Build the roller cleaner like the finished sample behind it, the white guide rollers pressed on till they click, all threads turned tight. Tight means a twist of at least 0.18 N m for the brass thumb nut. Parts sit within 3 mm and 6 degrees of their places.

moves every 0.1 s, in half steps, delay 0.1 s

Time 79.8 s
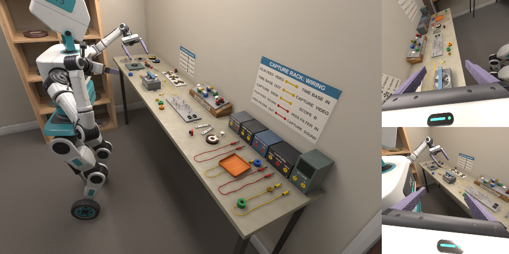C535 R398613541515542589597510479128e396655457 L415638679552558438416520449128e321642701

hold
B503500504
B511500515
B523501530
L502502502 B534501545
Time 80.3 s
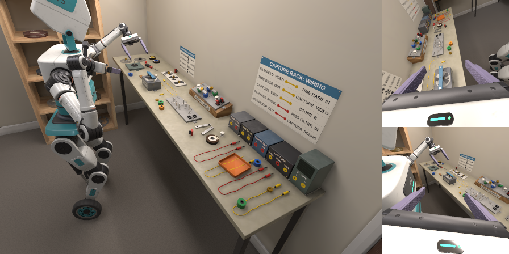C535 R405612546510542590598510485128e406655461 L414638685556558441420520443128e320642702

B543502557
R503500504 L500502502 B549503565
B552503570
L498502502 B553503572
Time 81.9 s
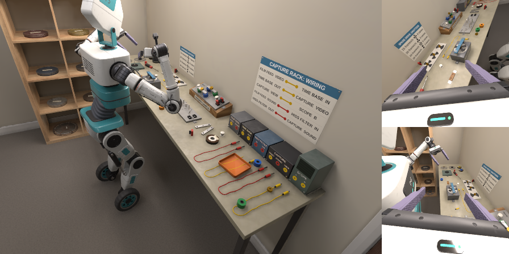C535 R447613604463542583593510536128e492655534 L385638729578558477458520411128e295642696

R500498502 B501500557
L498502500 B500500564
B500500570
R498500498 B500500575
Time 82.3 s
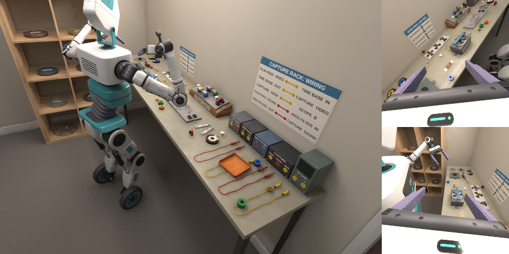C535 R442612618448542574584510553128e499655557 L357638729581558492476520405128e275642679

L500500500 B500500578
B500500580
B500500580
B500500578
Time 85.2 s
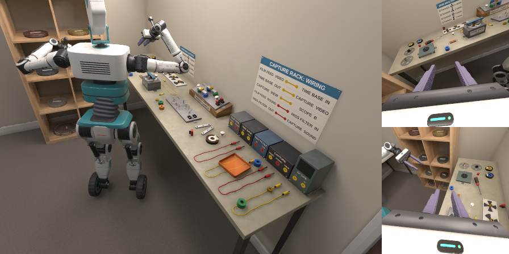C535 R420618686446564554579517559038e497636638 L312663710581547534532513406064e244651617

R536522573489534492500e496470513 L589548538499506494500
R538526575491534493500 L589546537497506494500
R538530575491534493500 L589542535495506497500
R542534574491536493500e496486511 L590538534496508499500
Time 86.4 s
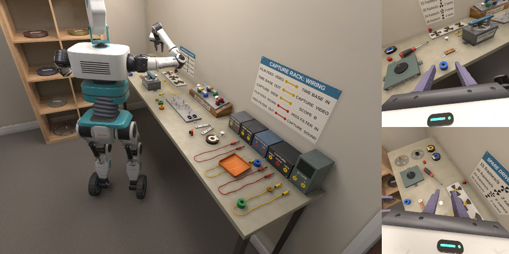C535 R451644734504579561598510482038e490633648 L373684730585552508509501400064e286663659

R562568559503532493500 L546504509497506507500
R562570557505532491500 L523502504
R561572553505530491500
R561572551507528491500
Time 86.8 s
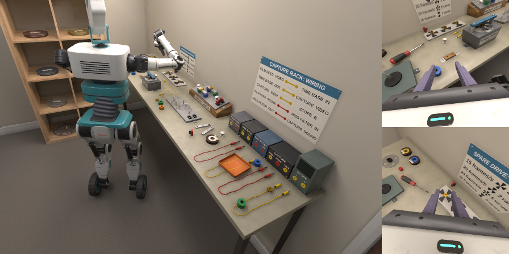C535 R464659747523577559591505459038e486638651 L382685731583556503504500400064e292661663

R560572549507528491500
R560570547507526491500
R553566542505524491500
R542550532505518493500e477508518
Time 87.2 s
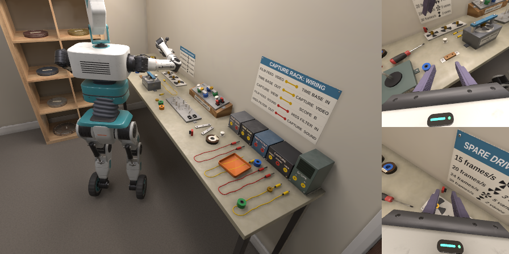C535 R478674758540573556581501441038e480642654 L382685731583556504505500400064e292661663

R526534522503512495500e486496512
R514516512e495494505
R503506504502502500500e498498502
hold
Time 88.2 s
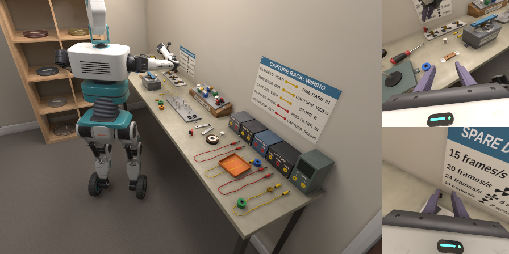C535 R483680762546570554576500435038e479642656 L382685732583556504505500400064e294660664

L546510574500484500500
L550516583502480500500
L542528574502482500500
L531542558500486502500
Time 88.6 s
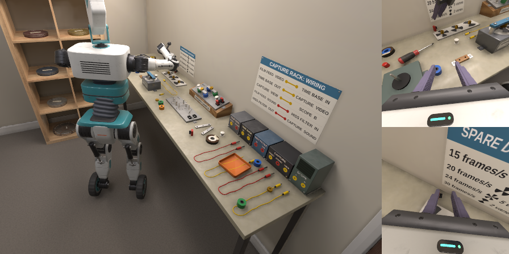C535 R483680762546570554576500435038e479642656 L392689749582556514517500402064e310654669

L518546536
L509538517502496500500
L503524506502496500500
hold
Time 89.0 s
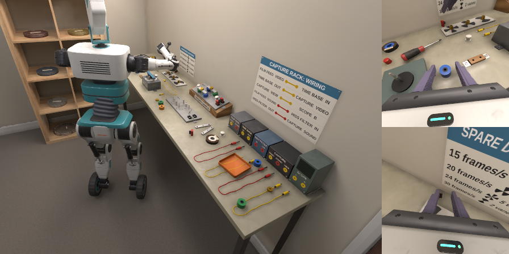C535 R483680762546570554576500435038e479642656 L395697754581556517521500402064e318651670

hold
L498500500500500500460
L498500500500500500460
L500500500500500500460
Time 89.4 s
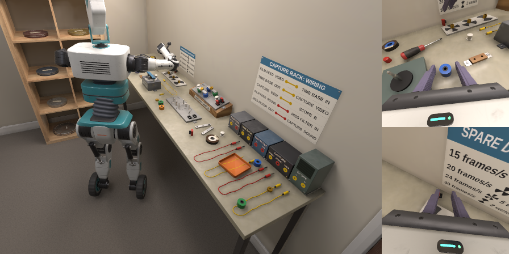C535 R483680762546570554576500435038e479642656 L395697754581556518522500402064e318652670

hold
L500500500500500500460
L500500500500500500460
hold
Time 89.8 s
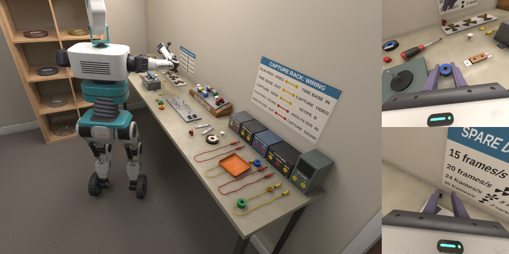C535 R483680762546570554576500435038e479642656 L395697754581556518522500402036e318652670

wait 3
R492510513500502500500e484494515
R484518527500504500500e470488525
R483518531500504500500e464488528
R488514524500504500500e471488521
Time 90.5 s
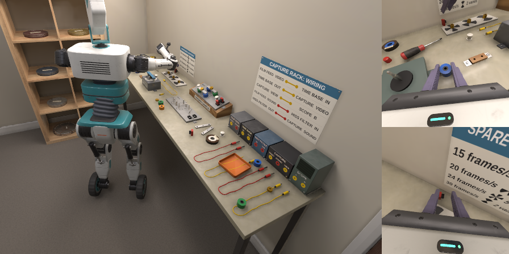C535 R480683766547571553574500433038e473640660 L395697754581556518522500402036e318652670

R494506513
R496502503
hold
hold
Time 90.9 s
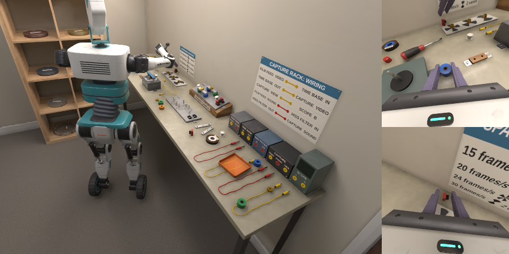C535 R479684768548571552574500432038e471639662 L395697754581556518522500402036e318652670

hold
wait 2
R510516511
R517532518
R512538514500500502500
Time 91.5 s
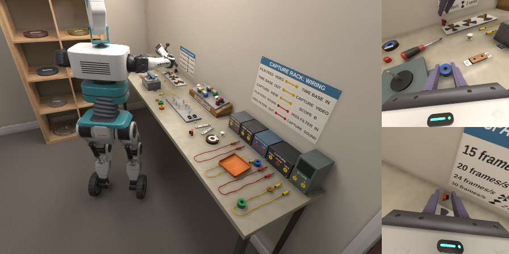C535 R481687770548571552574500432038e469640662 L395697754581556518522500402036e318652670

R505532507e493500505
R502520502e499494504
hold
R500500500
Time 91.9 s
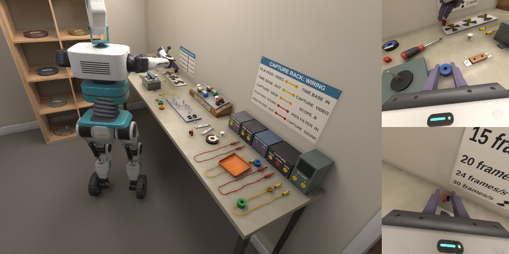C535 R482692771547571552574500432038e469640663 L395697754581556518522500402036e318652670

R500498500500500500462
hold
hold
hold
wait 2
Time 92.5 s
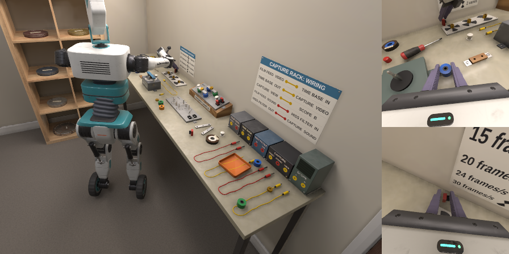C535 R482692771547571552574500432011e469640663 L395697754581556518522500402036e318652670

hold
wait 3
R498472500 L500470500
R496442499500496500500 L500436502
R483430493500486500500 L498408500
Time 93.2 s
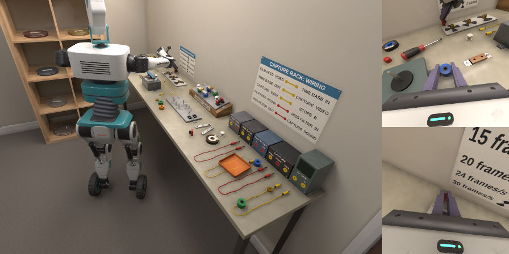C535 R481686771547571553574500433011e470637663 L395691754581556518522500402036e316651671

R471442484500474500500 L500394498e472464515
R463462482500466500500 L500388500
R460480480500462500500 L500386500
R458492478498462500500 L500390500
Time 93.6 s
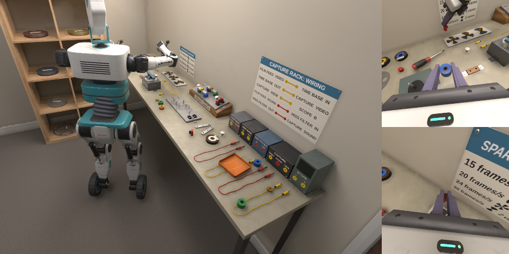C535 R474676767534570562588500452011e481635656 L395667754581556518522500402036e311642674

R456492479498462500500 L500398500
R456490479500462502500 L502422500
R458490476500464502500 L502448500
R458490476500464500500 L500474500
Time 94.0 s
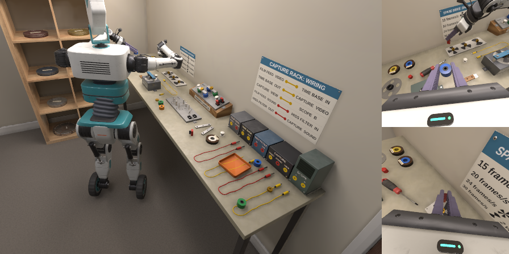C535 R466674762517571569597500475011e489635649 L395651754581556518522500402036e312633675

R456490477500462500500
R456490477498462500500 L500500500
R458490476498462500500
R457488474500462502500 L500500500
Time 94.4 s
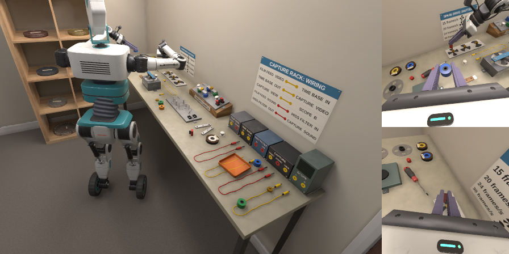C535 R456672757498571570600500503011e494634644 L395649754581556518522500402036e312633675

R457490474500462502500
R457490474500462500500
R457490472500462500500
R457490472500464500500
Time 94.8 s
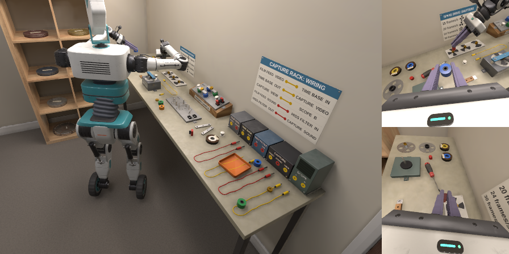C535 R447670751478571567595500531011e497634640 L395649754581556518522500402036e312633675

R457490472498464500500
R457490472498462500500
R459488472500462500500
R459490470500462500500
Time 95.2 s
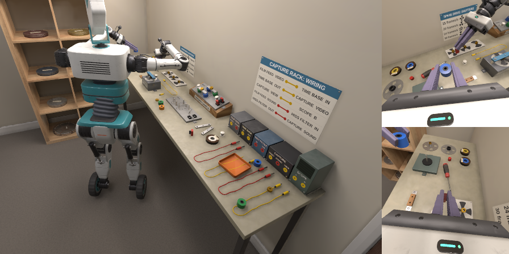C535 R438668745460571558583501556011e497634640 L395649754581556518522500402036e312633675

R458490468500462500500
R459490470500462500500
R459490470500462500500
R458488468500462500500e488496516
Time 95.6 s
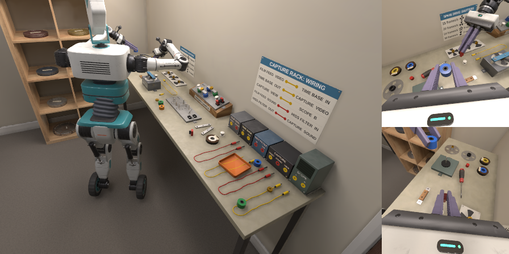C535 R428665738444571543561500579011e495635642 L395649754581556518522500402036e312633675

R460488468500462500500e487494518
R462490467500462500500
R460490468500462500500
R460490468500464500500
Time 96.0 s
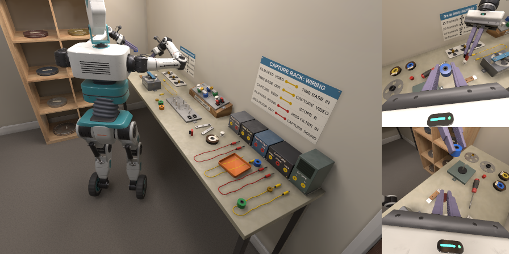C535 R420663731435571527539500592011e491634646 L395649754581556518522500402036e312633675

R462490467498464500500
R465490469500464500500
R467490473500466500500
R476492477500474500500
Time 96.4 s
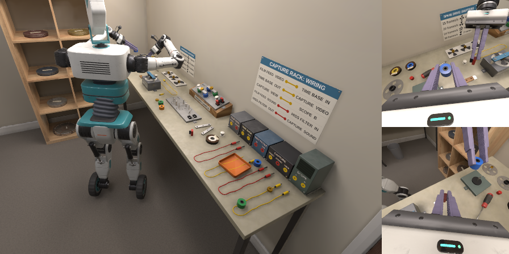C535 R412661724430571509513500599011e486634652 L395649754581556518522500402036e312633675

R483494484500484500500
R491498491500492500500
hold
hold
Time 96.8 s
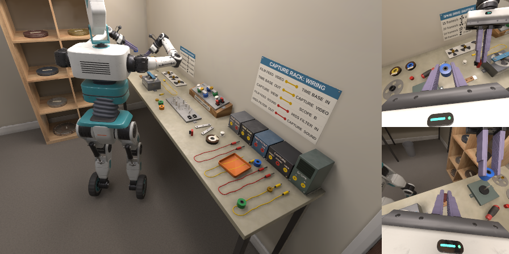C535 R409660722429571501502500600011e484633654 L395649754581556518522500402036e312633675

hold
B497500501
B487500505
B473500510
R499496496 B460499515
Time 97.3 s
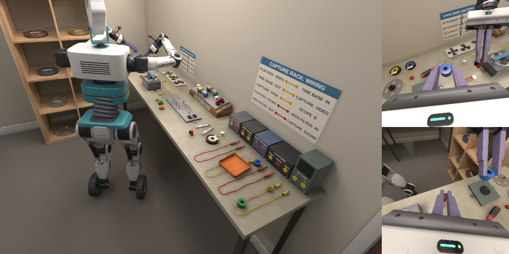C535 R408660719429571500501501600011e483633650 L393649751581556519523500403036e311632669

B449499519
B442499522
L498500498 B439499523
B439499523
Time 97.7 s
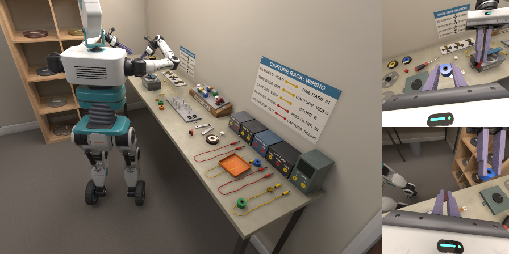C535 R400660698429571496495501600011e478633633 L383649729579556524528500404036e306633641

R500500500 B443499521
L500500502 B450499519
L502500502 B460499516
B472499511
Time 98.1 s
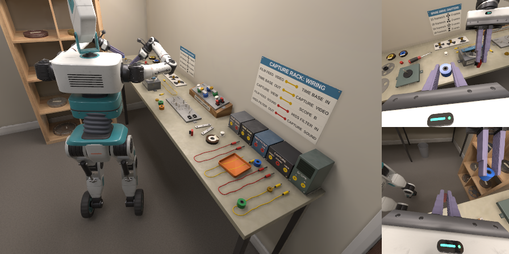C535 R393660675430571492489500599011e476633617 L374648705578556529535500406036e302633614

B486500505
B497500499
L499504504 B501500491
B501500483
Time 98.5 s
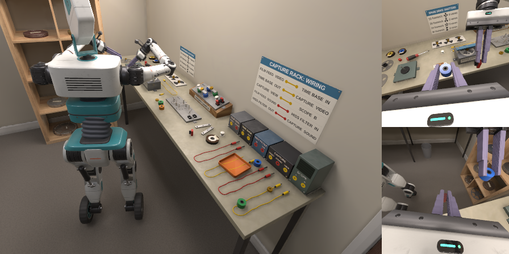C535 R393660670430571491488501599011e476633613 L374649700578556529535500406036e303633611

B500500474
R504498499 L504498499 B500500466
B499500458
B499500451
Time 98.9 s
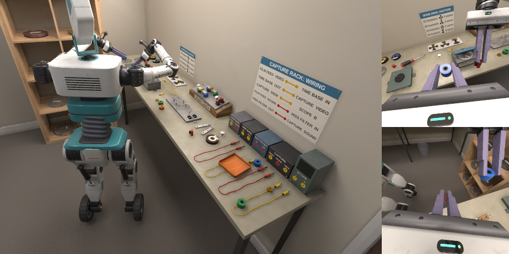C535 R405660668430571497497500600011e484633603 L389649700580556522527500404036e312632618

B500500445
B500500439
R502502500 L502500500 B500500433
B500500428
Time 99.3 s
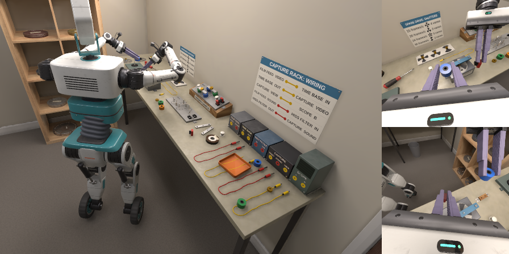C535 R432660660430571511517500599011e496633582 L423649694583556506507500400036e329632628

B500500424
B500500421
B500500419
B500500418
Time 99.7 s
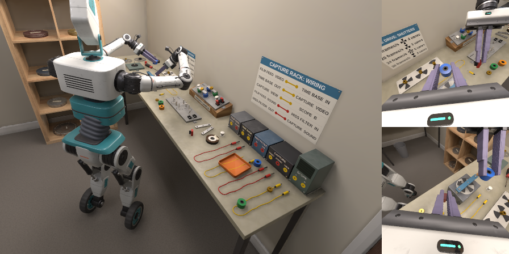C535 R458660645434571526537500593011e505633552 L456649680582556489486500401036e354632636

B500500418
L500500500 B500500418
B500500420
B500500422
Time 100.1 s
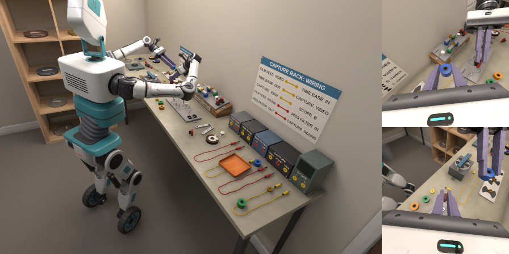C535 R484660621443571541559500581011e506633519 L491649656577556469462500407036e381632638

B500500426
B500500430
B500500435
B500500440
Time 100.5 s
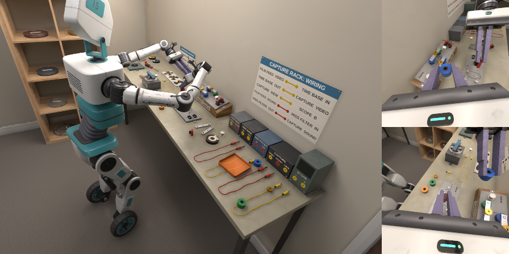C535 R502660595453571553575500566011e501633492 L516649627568556453443500418036e404632635

B500500446
B500500453
R498500502 L498500502 B500500461
B500500469
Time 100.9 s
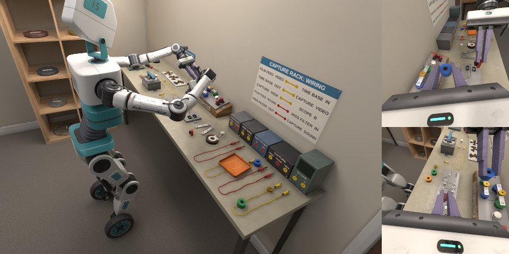C535 R511660575462571560584500554011e494633474 L529649604560556443431500428036e419633630

L499498504 B500500477
B500500485
R500498502 L499500504
hold
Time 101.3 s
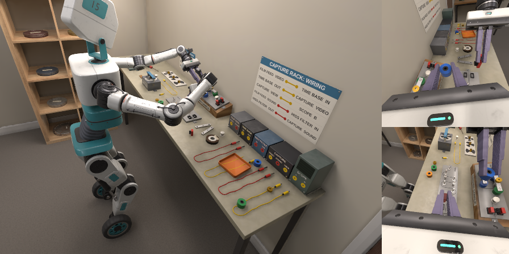C535 R513660566466571562588500548011e492633468 L534649595556556439426500432036e424632627

R498500502 L500500502
hold
hold
hold
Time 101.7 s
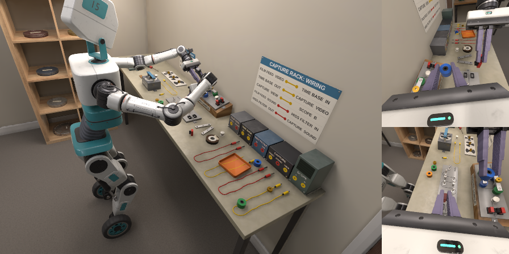C535 R513660567465571562587500549011e492633469 L534649596556556439427500432036e424632628

hold
R502530500
R502564498
R502588498
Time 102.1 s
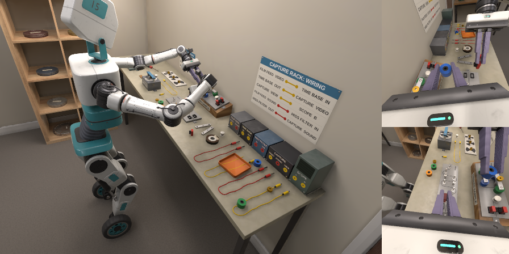C535 R513669567465571562587500549011e491636468 L534649596556556439427500432036e424632627

R504592497500502500500
R502576498
R502552498
R502526498
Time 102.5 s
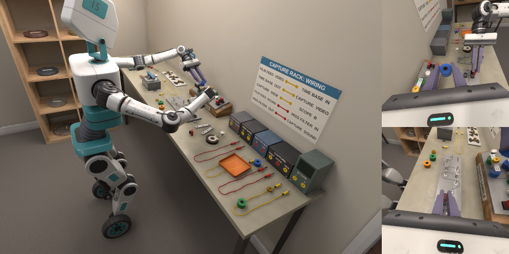C535 R513683566466571562588501548011e489643467 L534649596556556439426500432036e424632627

R500510500
hold
hold
hold
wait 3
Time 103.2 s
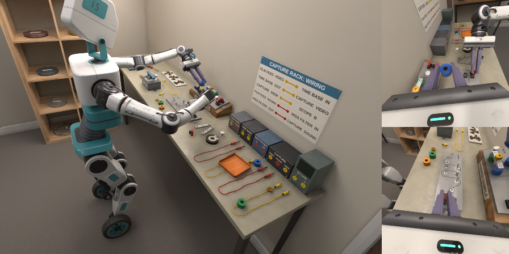C535 R513684566466571562588501548011e489643467 L534649596556556439426500432036e424632627

hold
R500502500
R502506500
R502508500
R500510500500498502500
R500510500
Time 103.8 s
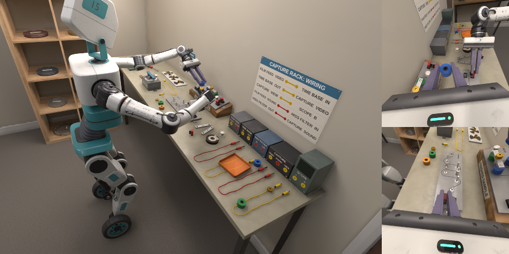C535 R514685566465571562588501548011e489644467 L534649596556556439427500432036e424632627

R500510500500500500500
R500510500
R500510500
R500508500
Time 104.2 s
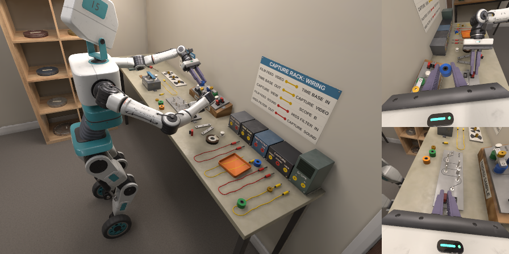C535 R514688566465571562588501548011e489645467 L534649596556556439427500432036e424632627

hold
hold
hold
R500500500500500500510
R500500500500500500508
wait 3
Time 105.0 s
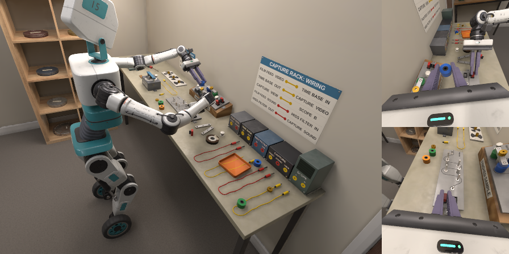C535 R514688566465571562588501548018e489645467 L534649596556556439427500432036e424632627

hold
R504486497500504500531 L491510506500498500500
R512464488502510500500 L472530515500494500500
R526458476502520500500 L453552524500492500500
